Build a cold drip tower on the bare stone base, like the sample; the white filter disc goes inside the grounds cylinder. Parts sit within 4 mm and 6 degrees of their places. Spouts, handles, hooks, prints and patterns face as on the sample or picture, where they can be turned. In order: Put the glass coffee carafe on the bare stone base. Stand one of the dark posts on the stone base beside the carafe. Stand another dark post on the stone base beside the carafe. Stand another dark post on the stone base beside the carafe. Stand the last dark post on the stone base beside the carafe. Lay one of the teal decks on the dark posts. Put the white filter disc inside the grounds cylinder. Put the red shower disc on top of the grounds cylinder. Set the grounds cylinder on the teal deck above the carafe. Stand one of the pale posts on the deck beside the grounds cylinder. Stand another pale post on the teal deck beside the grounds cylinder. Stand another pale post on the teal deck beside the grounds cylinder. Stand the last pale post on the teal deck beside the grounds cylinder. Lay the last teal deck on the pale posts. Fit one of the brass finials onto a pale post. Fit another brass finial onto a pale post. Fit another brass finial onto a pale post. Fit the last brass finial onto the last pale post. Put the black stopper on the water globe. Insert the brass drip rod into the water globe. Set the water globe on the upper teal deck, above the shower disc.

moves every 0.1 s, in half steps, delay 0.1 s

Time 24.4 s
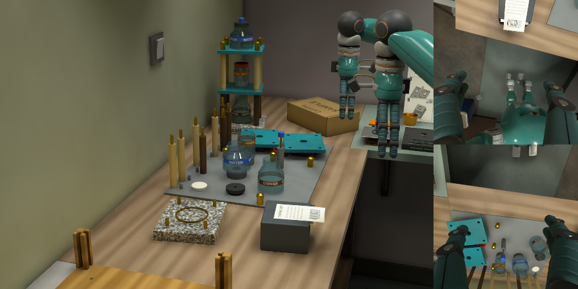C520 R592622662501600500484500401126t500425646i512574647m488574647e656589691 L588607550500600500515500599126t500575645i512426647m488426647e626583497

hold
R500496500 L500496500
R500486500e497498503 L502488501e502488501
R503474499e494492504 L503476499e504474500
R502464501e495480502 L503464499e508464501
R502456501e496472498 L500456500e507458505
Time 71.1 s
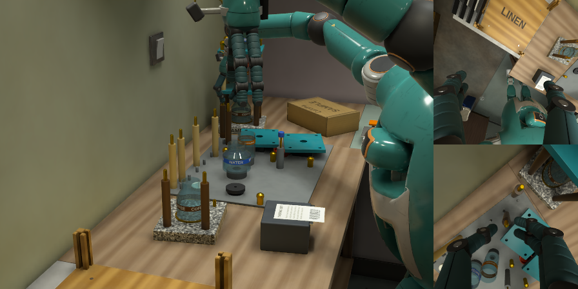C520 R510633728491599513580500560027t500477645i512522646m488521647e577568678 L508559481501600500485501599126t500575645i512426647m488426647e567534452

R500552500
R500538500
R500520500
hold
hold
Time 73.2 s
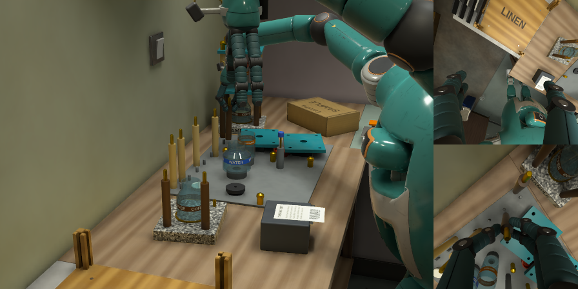C520 R511638724491599513580500560010t500485645i512513646m488512646e580567678 L508559481501600500485501599126t500575645i512426647m488426647e567534452

R504440410t500514494i500488495m500488495
R495450402t500516493i500487495m500486495
R489458399t500518492i500485494m500485494
R482468396t500519490m500484493
R478476395t500519491
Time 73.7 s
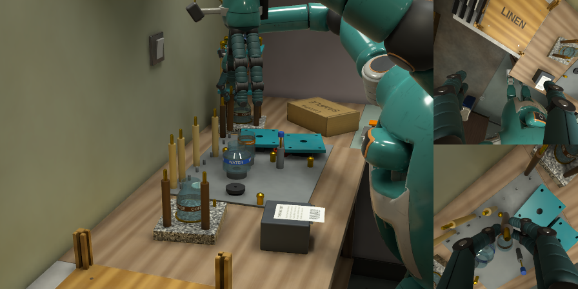C520 R512624703490599513580500560010t500485645i512513646m488512646e591561679 L508559481501600500485501599126t500575645i512426647m488426647e567534452

R475484393
R472488394
R468492392
R467496394
R465500395
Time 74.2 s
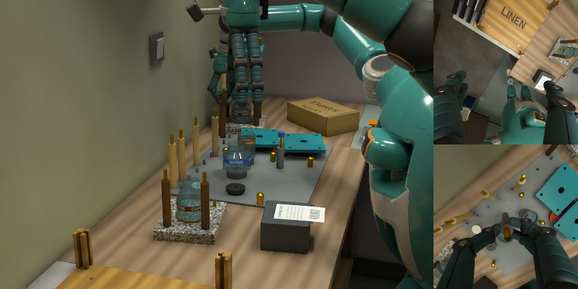C520 R504618672490599513580500560010t500486645i512513646m488512646e583562678 L508559481501600499485501599126t500575645i512426647m488426647e567534452

R462504396e433510478
R462508396
R462508396
R461514398
R460516397
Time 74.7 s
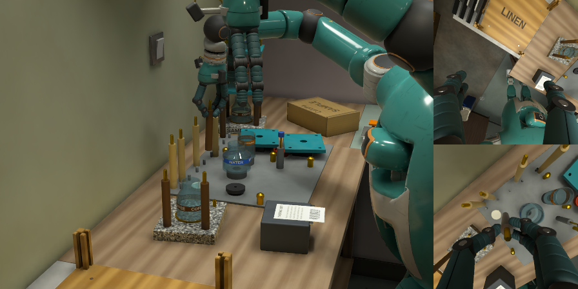C520 R494620643491599513580500560010t500486645i512513646m488512646e565566672 L508559481501600499485501599126t500575645i512426647m488426647e567534452

R459520399
R458524401e427514442
R461528404e434514441
R462532412e442516442
R471532435
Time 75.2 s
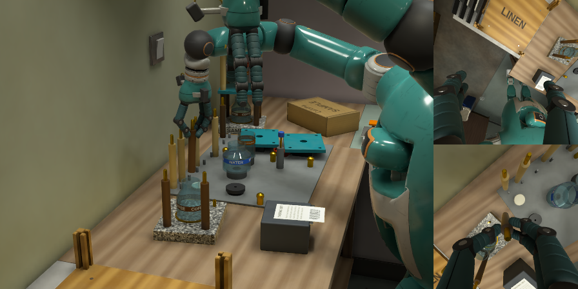C520 R483626617491599513580500560010t500486645i512513646m488512646e545570658 L508559481501600499485501599126t500575645i512426647m488426647e567534452

R482526462
R494516484
hold
R500502500
hold
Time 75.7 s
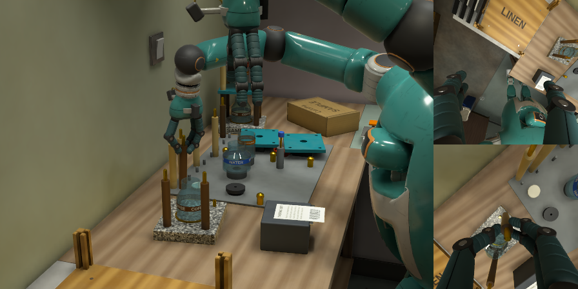C520 R478631607491599513580500560010t500486645i512513646m488512646e538573650 L508559481501600500485501599126t500575645i512426647m488426647e567534452

hold
R500498500
hold
R500496500
R500498500
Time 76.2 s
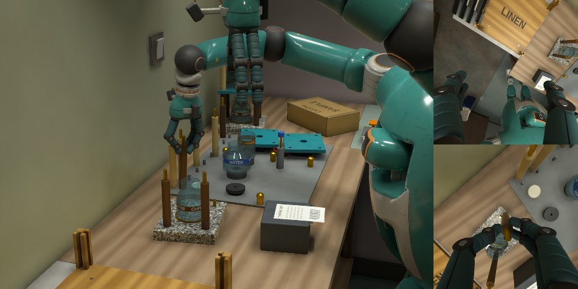C520 R478631607491599513580500560010t500486645i512513646m488512646e538573651 L508559481501600500485501599126t500575645i512426647m488426647e567534452

hold
hold
R495502491i500484493
R491504481
R488508477
R489512480
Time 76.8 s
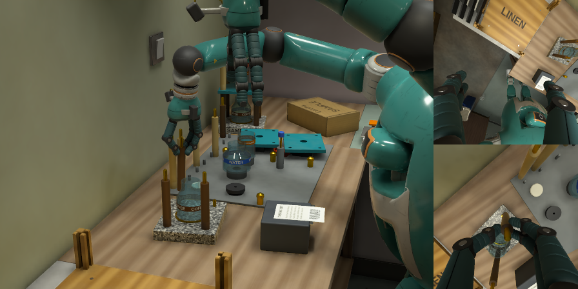C520 R477632604491599513580500560010t500486645i512513646m488512646e537574649 L508559481501600500485501599126t500575645i512426647m488426647e567534452

R495514487
R498514495
R498514499
R500514500
R500514500
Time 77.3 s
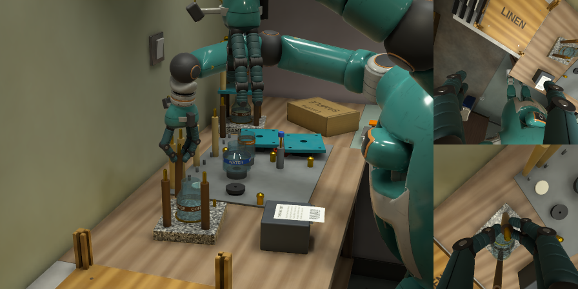C520 R476636602491599513580500560010t500486645i512513646m488512646e535575646 L508559481501600500485501599126t500575645i512426647m488426647e567534452

R500512500
hold
hold
hold
R497508501501500498500
R496510500500500496500
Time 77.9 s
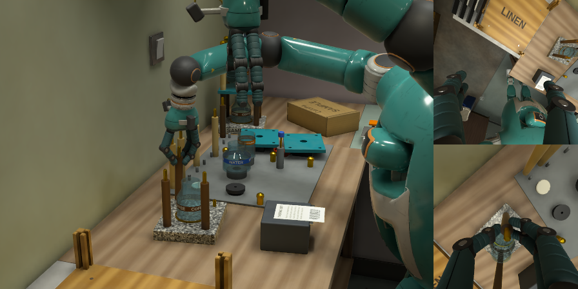C520 R476637602490599513580500560010t500486645i512513646m488512646e535576646 L508559481501600500485501599126t500575645i512426647m488426647e567534452

R494512499501500494500
R493512501501500494500
R497510501502500496500
hold
hold
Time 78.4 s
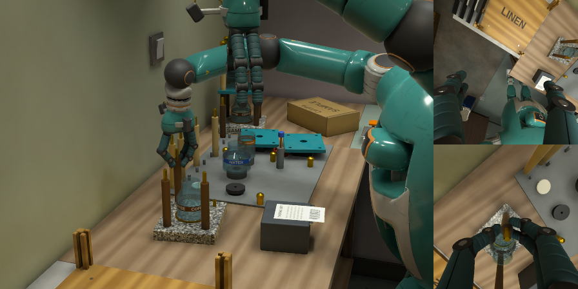C520 R474639602494599513580497560009t500485645i512513646m488512646e533577644 L508559481501600500485501599126t500575645i512426647m488426647e567534452

R499504502
R499506502t500520490i500483492m500484493
R499516502t500521490i500482492m500483493
R499524502t500521489m500482492
R499520502
hold
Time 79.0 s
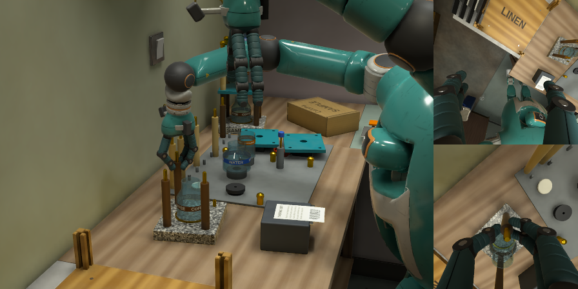C520 R474640602494599513580497560009t500486644i512513646m488512646e533578644 L508559481501600500485500599126t500575645i512426647m488426647e567534452

hold
R501510503
R503510503
R503506503
R501504503
R500502500
R500500500t500516493i500486494m500486494
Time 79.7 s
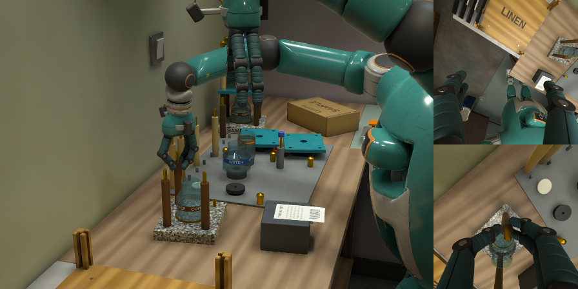C520 R475640602494599513580497560009t500486644i512513646m488512646e533578644 L508559481501600500485501599126t500575645i512426647m488426647e567534452

Rt500506498i500495498m500495498
Rt500499500i500501500m500501500
Rt500498500i500502500m500502500
Rt500497500i500503500m500503500
Rt500496500i500504500m500504500
Rt500494500i500506500m500509500
Rt500496500
Rm500504500
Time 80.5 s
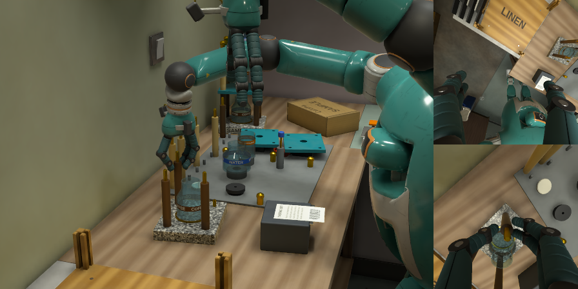C520 R475640602494599513580496560023t500479645i512519646m488519646e533578644 L508559481501600500485501599126t500575645i512426647m488426647e567534452

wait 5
R500502500
hold
hold
hold
R500480500
R500458500t500498500i500502500m500502500
R500440500
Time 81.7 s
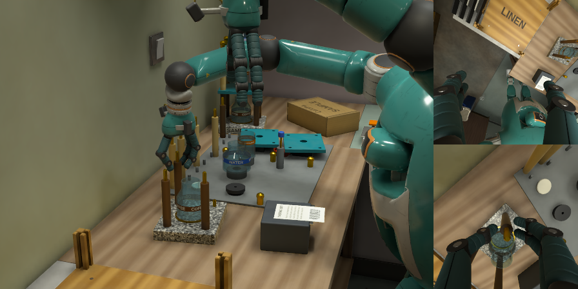C520 R475639602494599513580496560026t500478645i512521646m488521646e533578644 L508559481501600500485501599126t500575645i512426647m488426647e567534452

R501440503t500498501
R504450515502500501500
R509466534506500502500
R515476565508500506500
R520480589509500508500
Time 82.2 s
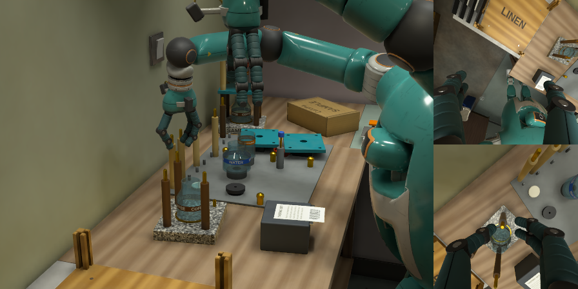C520 R476626606493599515580496560031t500475646i512523646m488523647e535572646 L508559481501600500485500599126t500575645i512426647m488426647e567534452

R523484602511500509500
R524488604513500510500
R524492606513500510500
R524492606513500510500
R524494606513500510500
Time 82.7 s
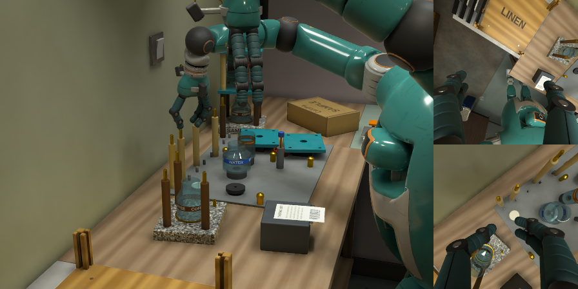C520 R482621632484595525580497560031t500475646i512523646m488523647e550568662 L508559481501600500485500599126t500575645i512426647m488426647e567534452

R524494606513500510500
R524496606513500510500
R524498604512500512500
R524498606512500512500
R524500606513500510500
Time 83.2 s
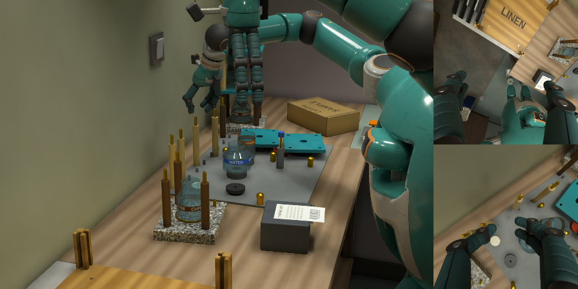C520 R488620661475590536580498560031t500475646i512523646m488523647e569566674 L508559481501600500485500599126t500575645i512426647m488426647e567534452

R524500606513500510500
R524502606513500510500
R524504606513500510500
R524504606512500512500
R524504606512500512500e550492506
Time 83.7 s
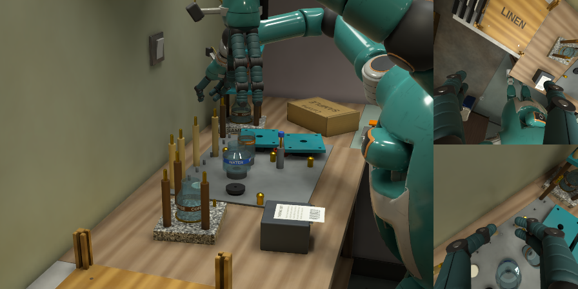C520 R494620687468583546580498560031t500475646i512523646m488523647e586562678 L508559481501600500485500599126t500575645i512426647m488426647e567534452

R524506606513500510500e543496506
R522510605513500510500
R524512606513500510500
R524516604512500512500
R523518604512500512500
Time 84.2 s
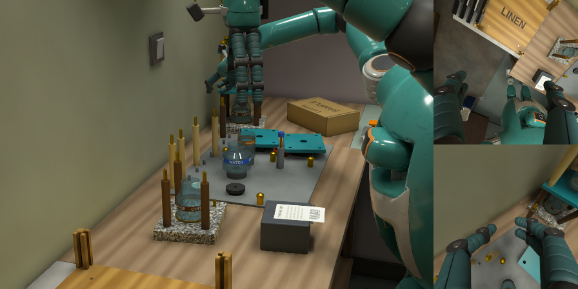C520 R501621719459572556580499560031t500475646i512523646m488523647e597560679 L508559481501600500485500599126t500575645i512426647m488426647e567534452

R522526601513500510500
R519532591511500509500
R514536563508500508500
R509532534505500504500
R503520512
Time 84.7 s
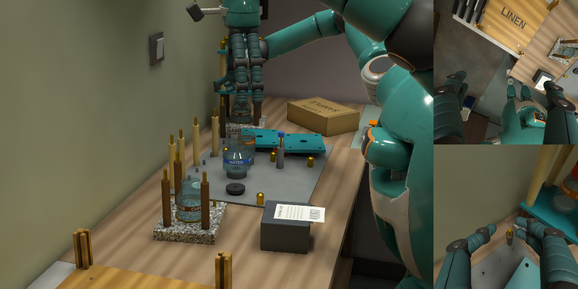C520 R507628744453563562580500560031t500475646i512523646m488523647e596561680 L508559481501600500485501599126t500575645i512426647m488426647e567534452

hold
R500500500
hold
R500502500
R498518499
R497536497
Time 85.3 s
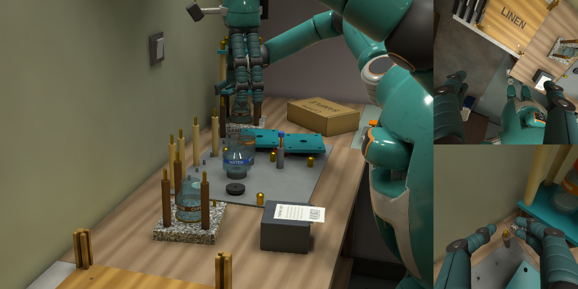C520 R507631746453562563580500560031t500475646i512523646m488523647e595561680 L508559481501600500485501599126t500575645i512426647m488426647e567534452

R497550497
R500556500
R500550500
R500538500
R502522501
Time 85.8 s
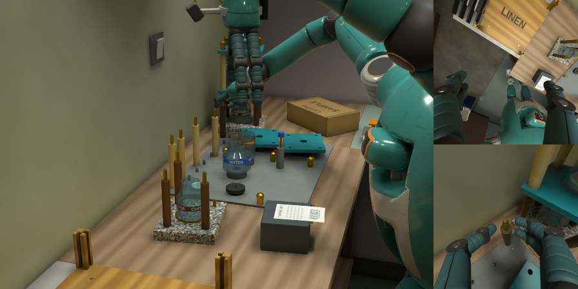C520 R507643745453562563580500560031t500475646i512523646m488523647e589565680 L508559481501600500485501599126t500575645i512426647m488426647e567534452

hold
hold
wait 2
Rt500505500i500497500m500496500
Ri500496500m500495500
Rt500506500i500496500m500495500
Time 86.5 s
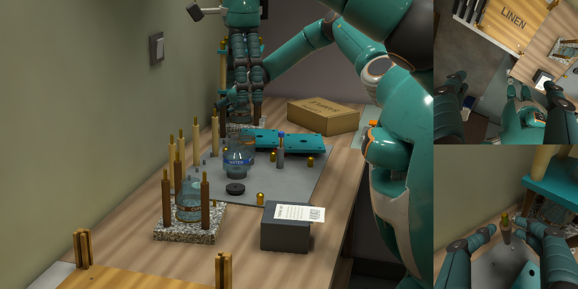C520 R507646745453562563580500560029t500476646i512523646m488523647e588566680 L508559481501600500485501599126t500575645i512426647m488426647e567534452

Rt500506500i500496500m500495500
Rt500506500i500496500m500495500
Rt500506500i500496500m500495500
Rt500501500i500496501m500500499
Rt500506497i500497499m500496498
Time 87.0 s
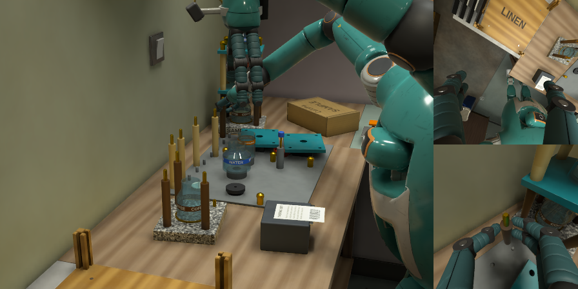C520 R507646745453562563580500560016t500484646i512518647m488517647e588566680 L508559481501600500485501599126t500575645i512426647m488426647e567534452

Rt500514493i500491496m500490496
Rt500521489i500486493m500484494
Rt500521490i500484494m500483494
Ri500485494
hold
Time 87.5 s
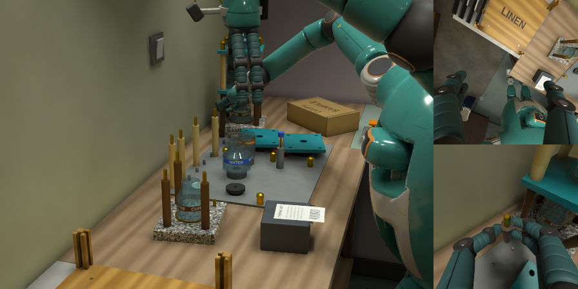C520 R507646745453562563580500560013t500486645i512516646m488516646e588566680 L508559481501600500485501599126t500575645i512426647m488426647e567534452

hold
Rt500519491
hold
hold
R501476498
R500450496
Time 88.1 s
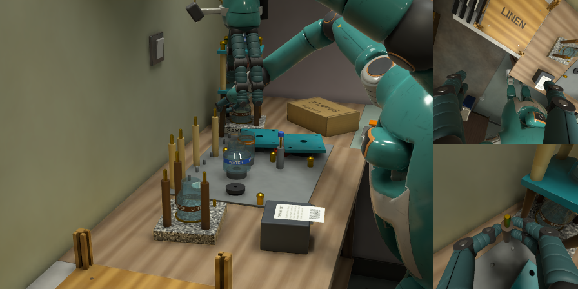C520 R507646745453562563580500560013t500486645i512516646m488516646e588566680 L508559481501600500485501599126t500575645i512426647m488426647e567534452

R505424485
R507412468e557476499
R512412446
R514424428
R516438413
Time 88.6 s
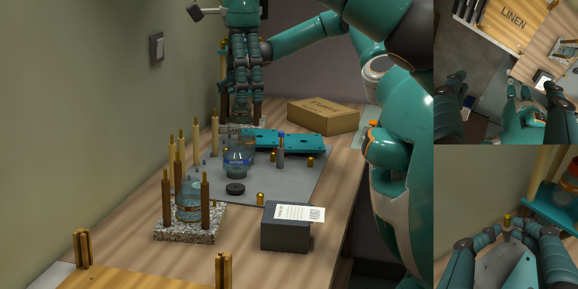C520 R509625736453562563580500560013t500486645i512516646m488516646e600560679 L508559481501600500485501599126t500575645i512426647m488426647e567534452

R516452402
R517464396
R516474393e526496496
R512484392e512502498
R508490390e497502501
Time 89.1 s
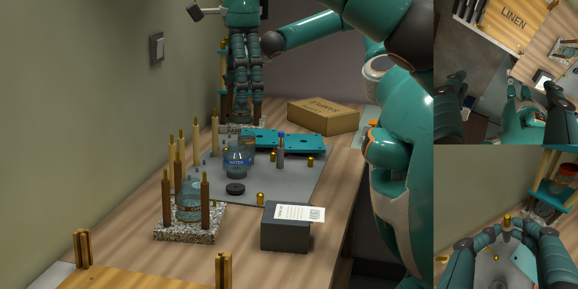C520 R513614709453562563580500560013t500486645i512516646m488516646e611556677 L508559481501600500485501599126t500575645i512426647m488426647e567534452

R507496389e483504504
R503498388
R501504387500500500500
R498508388
R495510391
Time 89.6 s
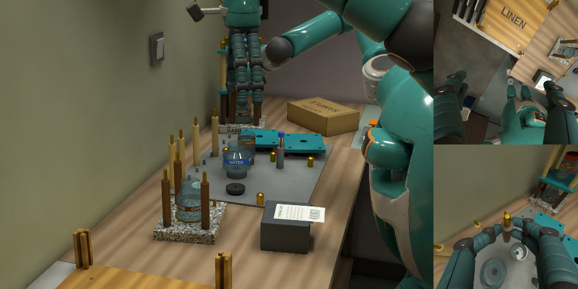C520 R514613679453561563580500560013t500486645i512516646m488516646e606557678 L508559481501600500485501599126t500575645i512426647m488426647e567534452

R492512392
R489514390
R486516391i500484493m500483493
R483518393
R481520394e368536447
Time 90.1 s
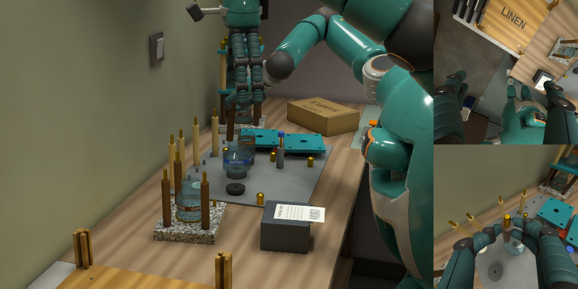C520 R511617650453562563580500560013t500486645i512516646m488516646e578564677 L508559481501600499485501599126t500575645i512426647m488426647e567534452

R479524393e374530434
R476526394e383512419
R476528396e395492404
R473530397e408486397
R471532400e422484394
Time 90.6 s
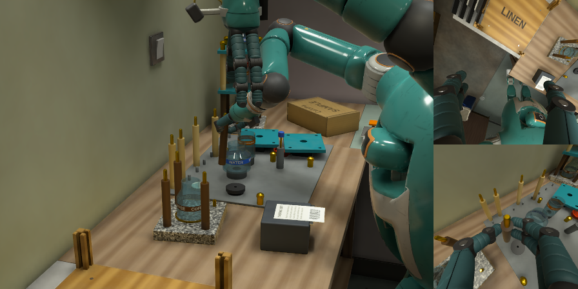C520 R504624621453561563580500560013t500486645i512516646m488516646e546569658 L508559481501600499485501599126t500575645i512426647m488426647e567534452

R474536410e438480397
R481534433e458484416
R488526458e476486444
R495518481e490494472
hold
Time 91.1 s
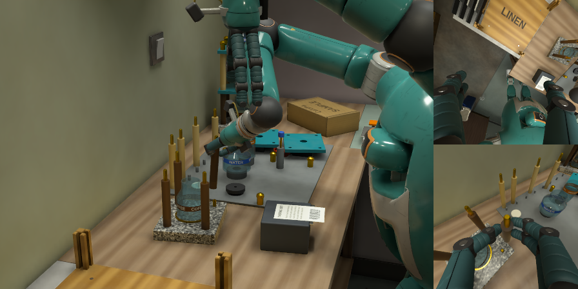C520 R499633603453561563580500560013t500486645i512516646m488516646e531565634 L508559481501600500485501599126t500575645i512426647m488426647e567534452

hold
hold
R498500488499500497500
R497502477498500495500e494488480
R497506472497500492500e494480469
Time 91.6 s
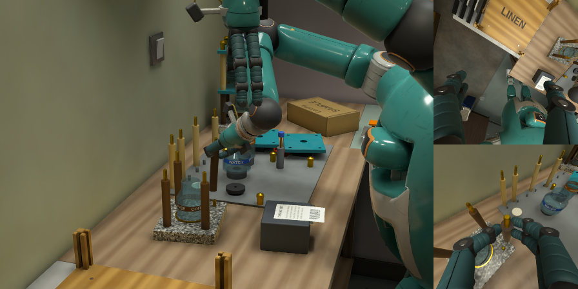C520 R499633601454563563580500560013t500486645i512516646m488516646e530565633 L508559481501600500485501599126t500575645i512426647m488426647e567534452

R496508474497500492500e496478470
R496508483496500494500e498482480
R499512493e498490488
R501508498499500497500
hold
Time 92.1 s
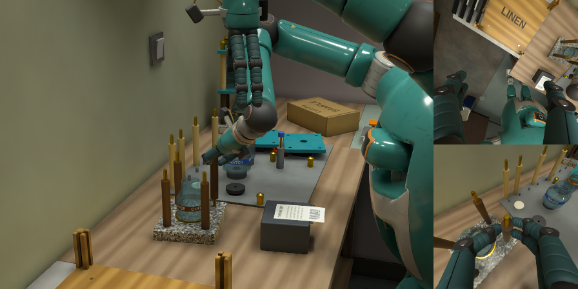C520 R498636597457566561580497560013t500486645i512516646m488516646e529561626 L508559481501600500485501599126t500575645i512426647m488426647e567534451

hold
Rt500518492
hold
R498500499e501494498
R499502497e501488492
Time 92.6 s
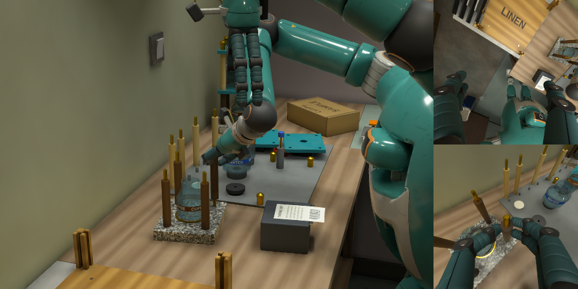C520 R498636596457567561580496560013t500486645i512516646m488515646e529561626 L508559481501600500485501599126t500575645i512426647m488426647e567534452

R501506498e500488489
R500510500e500492489
R500514500e498498495
R500512500
hold
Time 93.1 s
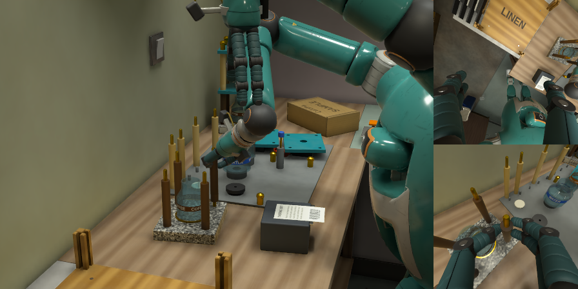C520 R498638596457567561580497560013t500486645i512516646m488515646e529559624 L508559481501600500485501599126t500575645i512426647m488426647e567534452

R500504500
hold
hold
R500508500
R499516502
R499520502
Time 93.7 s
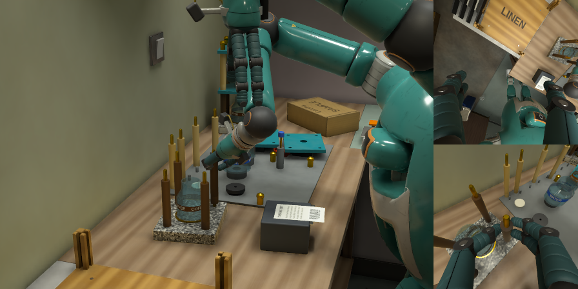C520 R498639596457566561580497560013t500486645i512516645m488515646e529559623 L508559481501600500485501599126t500575645i512426647m488426647e567534452

R499518502
hold
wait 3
R499502502t500514494i500488495m500488495
Rt500505499i500496499m500496499
Rt500499500i500501500m500501500
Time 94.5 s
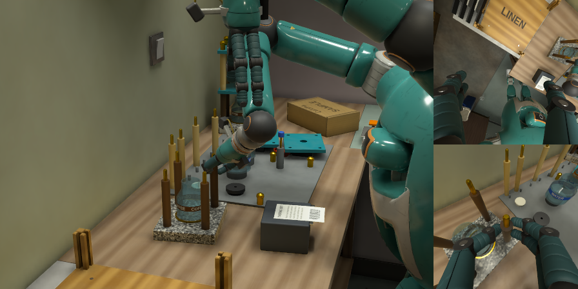C520 R498641596457567561580497560013t500486645i512516646m488515646e528561623 L508559481501600500485501599126t500575645i512426647m488426647e567534452

Rt500498500i500502500m500502500
Rt500497500i500503500m500503500
Rt500496500i500504500m500504500
Rt500493500i500506500m500506500
Ri500503500m500504500
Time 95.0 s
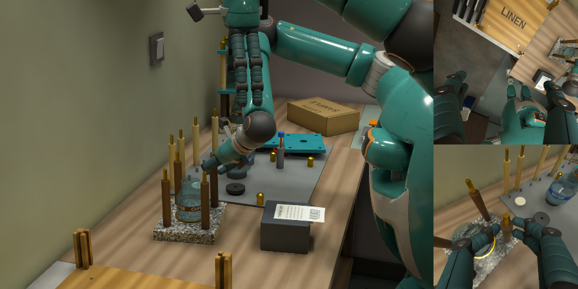C520 R498642596457567561580496560020t500482646i512519646m488519646e528561623 L508559481501600500485501599126t500575645i512426647m488426647e567534452

hold
Rt500499500i500500501
hold
hold
R500478500
R502456501t500496500i500504500m500504500
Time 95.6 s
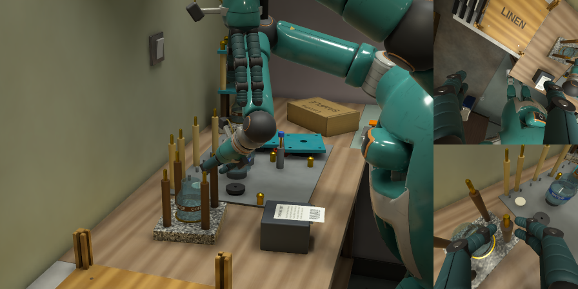C520 R498641596457567561580496560029t500476646i512523647m488523646e528561623 L508559481501600500485501599126t500575645i512426647m488426647e567534452

R503440499t500487500i500513500m500513500
R502436501t500480500i500520500m500521500
R503446519496502498500t500475500i500525500m500526500
R507460540494502498500t500473500i500527500m500527500
R513476571491504496500t500472500i500526500m500527500
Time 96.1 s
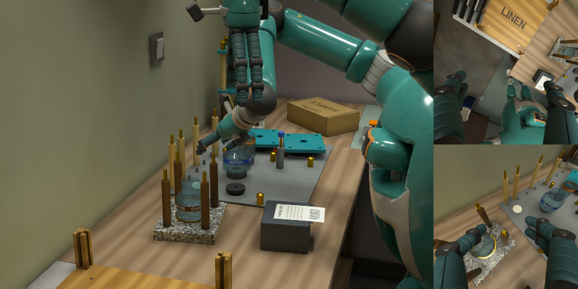C520 R499626599458568560581497559075t500453646i512545647m488546647e533553628 L508559481501600500485500599126t500575645i512426647m488426647e567534452

R518488593487506494500t500476499i500527498m500527498e560492602
R522498605485506494500t500483498e574502611
R524502606484506491500t500491498e583514610
R527508608484508491500t500495499e594520604
R530512607485508494500t500498499
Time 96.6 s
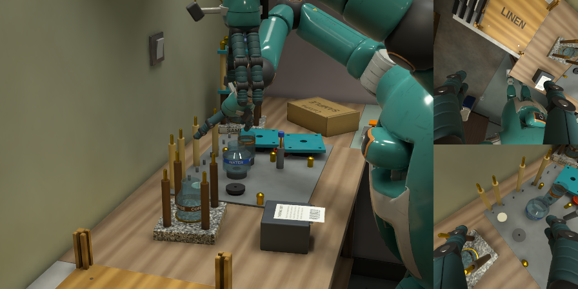C520 R504624625465578553583500555126t500424645i512576646m488576645e550553655 L508559481500600500485500599126t500575645i512426647m488426647e567534452

R535514605485506494500
R539514602486506492500
R544516600485506494500
R547518599485508494500
R550520596485508494500e617548538
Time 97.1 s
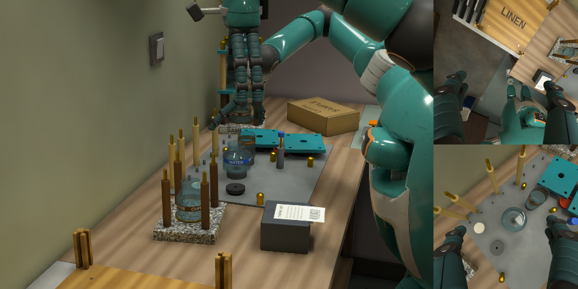C520 R515629652473586543587502550126t500422644i512576646m488576645e580562677 L508559481501600500485500599126t500575645i512426647m488426647e567534452

R553522593486506492500e611546524
R560524587486506492500e607542514
R565522587486508492500e602538505
R569524582485508494500
R572526579485506494500
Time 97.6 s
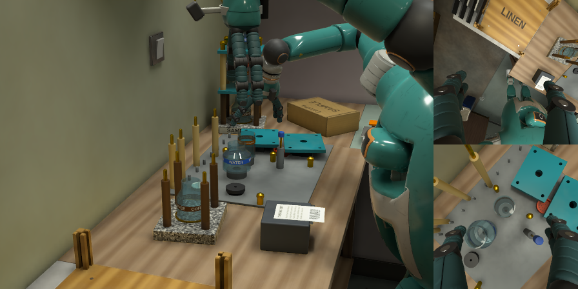C520 R530634674481592533590502544126t500422644i512576646m488576645e610573682 L508559481500600500485500599126t500575645i512426647m488426647e567534452

R574526576485506494500e584502482
R576526570486506492500e570476478
R575524563488506493500e556460476
R570524554487506494500e539444476
R568524549487506494500e519420471
